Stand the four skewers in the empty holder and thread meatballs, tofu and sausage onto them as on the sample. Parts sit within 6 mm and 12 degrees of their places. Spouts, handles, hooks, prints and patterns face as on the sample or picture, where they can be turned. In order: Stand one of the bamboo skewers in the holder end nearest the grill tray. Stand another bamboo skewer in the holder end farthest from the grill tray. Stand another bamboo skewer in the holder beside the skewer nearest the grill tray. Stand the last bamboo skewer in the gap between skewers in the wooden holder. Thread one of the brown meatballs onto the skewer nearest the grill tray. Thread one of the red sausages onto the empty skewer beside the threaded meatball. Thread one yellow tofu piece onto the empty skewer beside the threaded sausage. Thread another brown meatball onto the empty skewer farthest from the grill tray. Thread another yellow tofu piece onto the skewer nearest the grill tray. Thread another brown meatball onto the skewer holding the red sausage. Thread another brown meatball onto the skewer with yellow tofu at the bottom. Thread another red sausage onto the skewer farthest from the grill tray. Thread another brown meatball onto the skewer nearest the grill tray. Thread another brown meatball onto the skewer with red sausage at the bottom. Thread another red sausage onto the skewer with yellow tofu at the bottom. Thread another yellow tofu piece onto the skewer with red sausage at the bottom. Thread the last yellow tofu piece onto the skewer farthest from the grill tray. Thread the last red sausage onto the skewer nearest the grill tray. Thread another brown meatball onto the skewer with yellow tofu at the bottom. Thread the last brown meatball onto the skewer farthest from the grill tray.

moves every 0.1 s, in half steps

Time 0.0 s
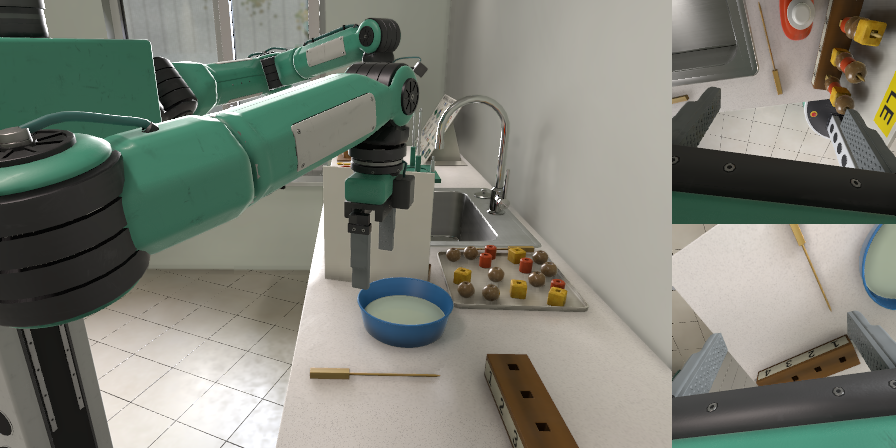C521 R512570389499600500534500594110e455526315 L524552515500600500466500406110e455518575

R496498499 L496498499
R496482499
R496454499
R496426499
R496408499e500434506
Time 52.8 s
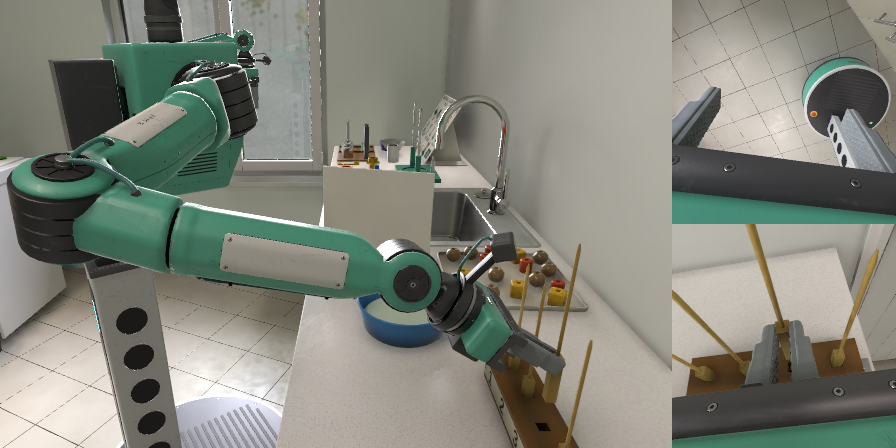C521 R566591366585553497498498400011e428543368 L422552675500600500555500417110e333519656

R496546499e500536508
R498516499e499508502
R498500499
hold
hold
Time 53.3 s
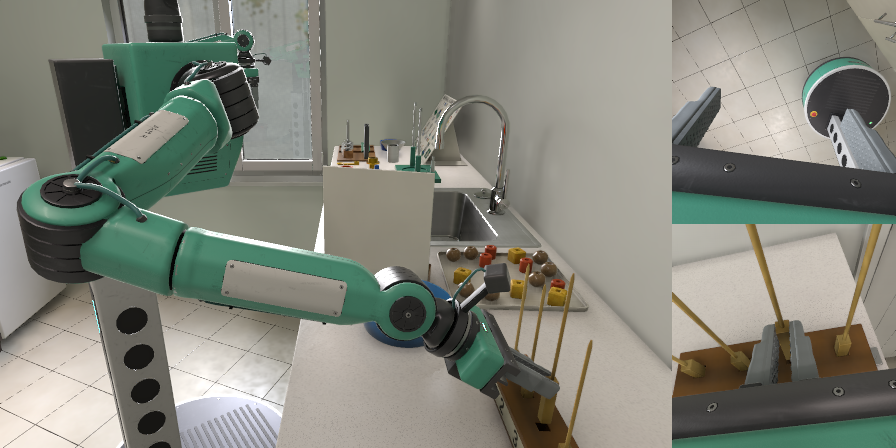C521 R566599366585552497496501400011e429547369 L422552675500600500555500417110e333519656

hold
R498498499501500498500
hold
hold
hold
R498506499
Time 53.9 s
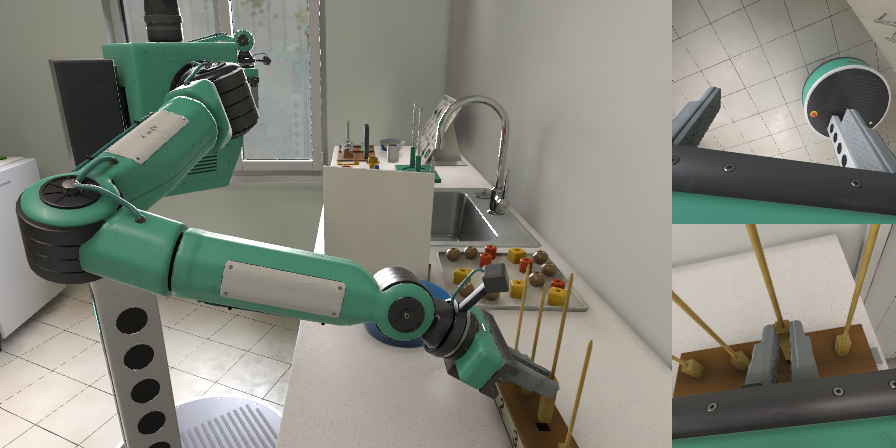C521 R566599366586551497496501400011e428547369 L422552675500600500555500417110e333519656

R498512499
R498516499
R498516499
R498518499
R498522499
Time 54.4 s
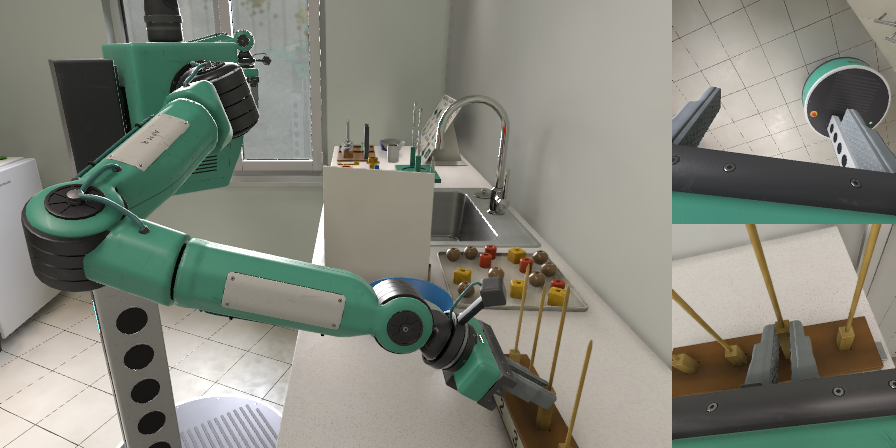C521 R566604366586551497496501400011e429550369 L422552675500600500555500417110e333519656

R498530499
R499532498
R499528498
R498520499
hold
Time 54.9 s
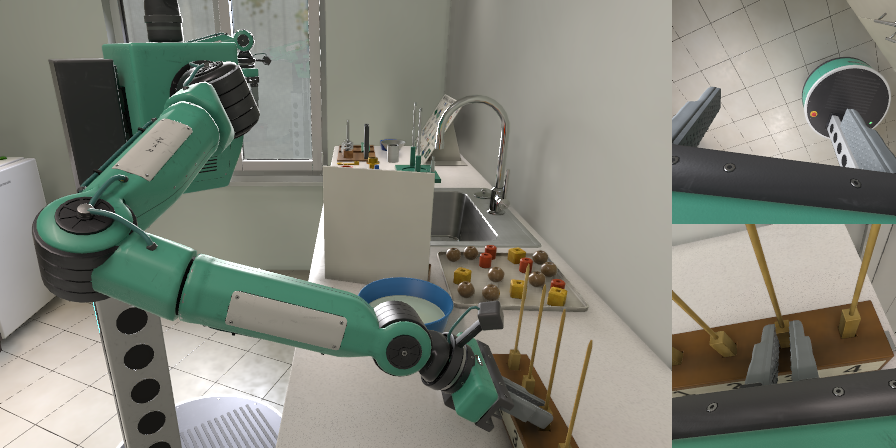C521 R566611366586551497496501400011e430554370 L422552675500600500555500417110e333519656

R496502499
hold
R498500499500500500500
hold
R498500499500500500523
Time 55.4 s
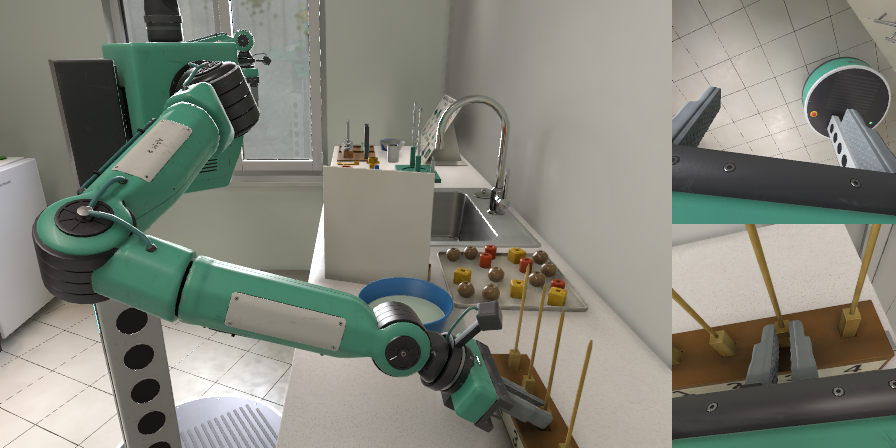C521 R566611366586551497496501400011e430555370 L422552675500600500555500417110e333519656

hold
hold
hold
R494494498
R473478499
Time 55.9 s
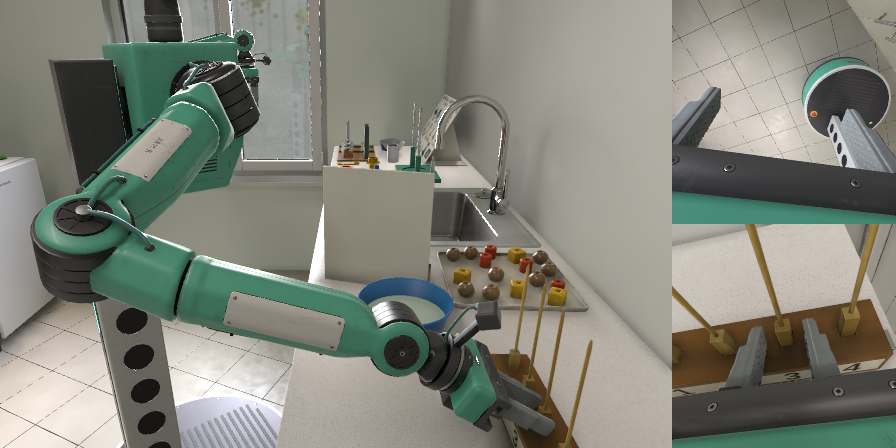C521 R565610366586551497496501400034e429554370 L422552675500600500555500417110e333519656

R450458508500498500508
R442448539499490504500
R447448575500478506500
R464458604499470510500
R481468621499468512500
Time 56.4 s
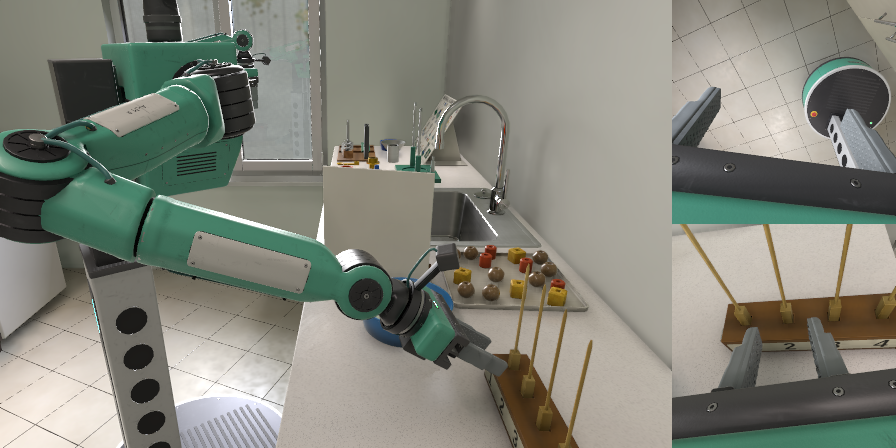C521 R552598383582556510512500401042e421535368 L422552675500600500555500417110e333519656

R499474628499470512500e535450486
R514478626499474512500e549488488
R535480619499482512500e563532490
R552482611497490510500e583554493
R566486602498498508500
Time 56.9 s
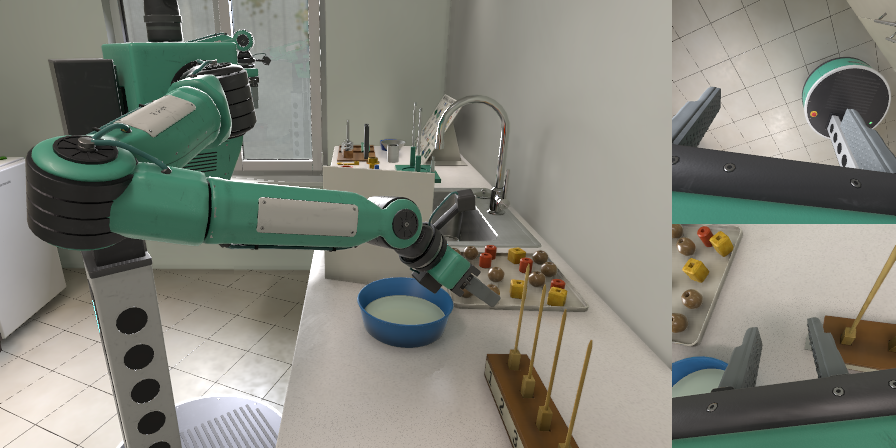C521 R561593415573565522529501404042e435536365 L422552675500600500555500417110e333519656

R574488596498504508500
R580488589497506510500
R580488587497506510500
R580490587498508508500
R578492587498510508500
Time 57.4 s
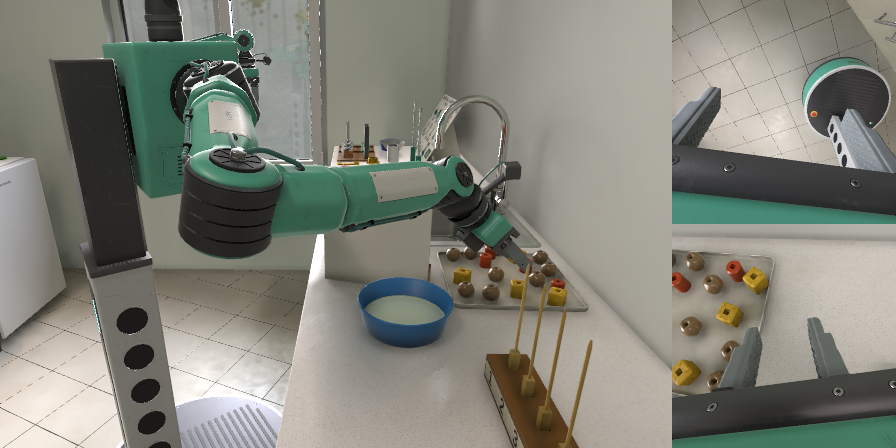C521 R583591439569571516522500403042e472540368 L422552675500600500555500417110e333519656

R577496591498510508500
R573502592498514508500e657426562
R568512594500518508500
R563522599500520508500
R560526601500522506500
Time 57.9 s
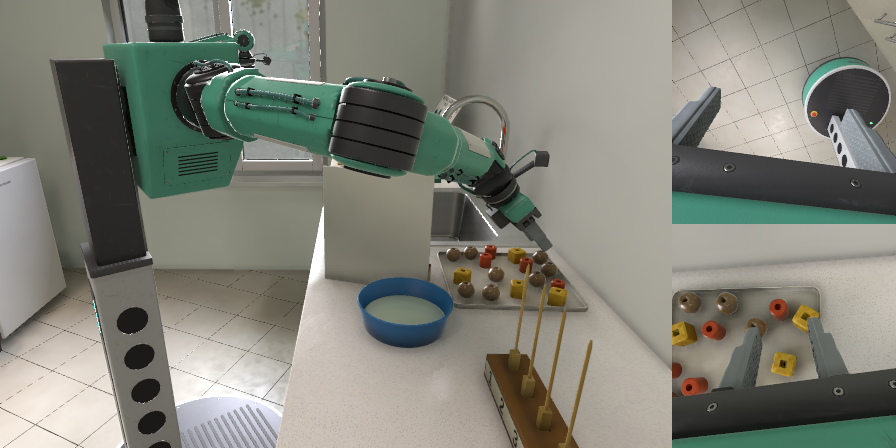C521 R602594464565576505507500400042e512524386 L422552675500600500555500417110e333519656

R555534599500524506500
R551540598500528506500
R548542600500528506500e595490641
R546542599500528506500e582500646
R545540595500528506500e566514643
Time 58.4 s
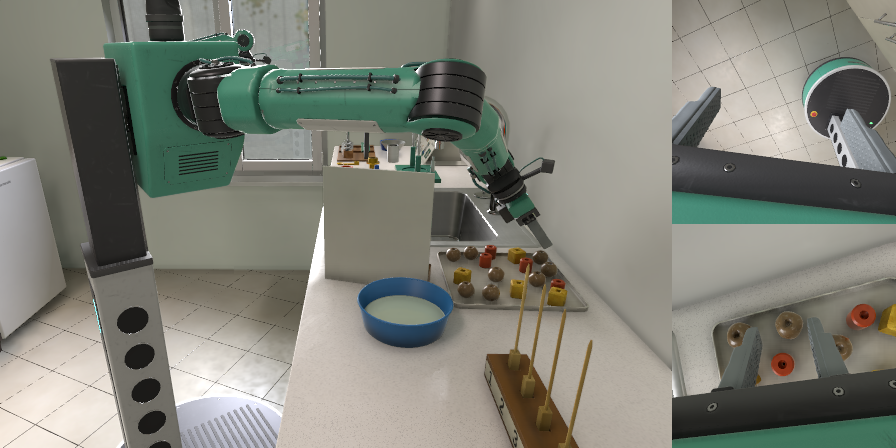C521 R617606491559580489481500402042e539520421 L422552675500600500555500417110e333519656

R538536584502524507500e547518628
R530528568503518505500
R518514536501510502500
R504502509
hold
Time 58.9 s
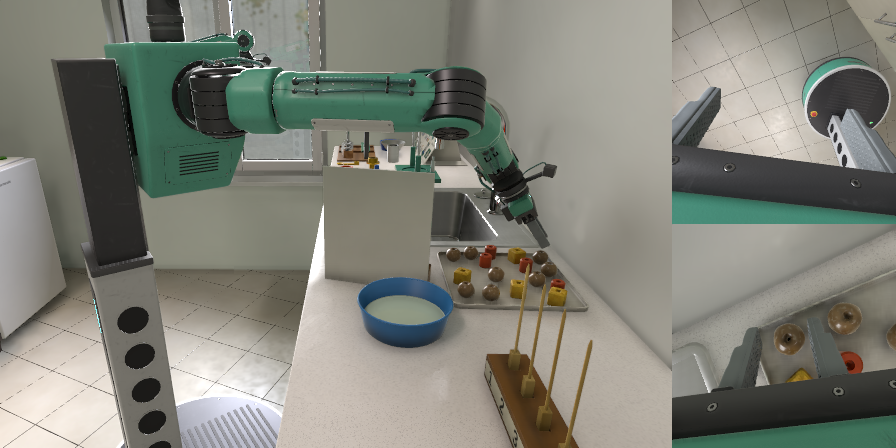C521 R622611503555582483470500405042e547523442 L422553676500600500555500417110e333519656

hold
hold
hold
R501500498
hold
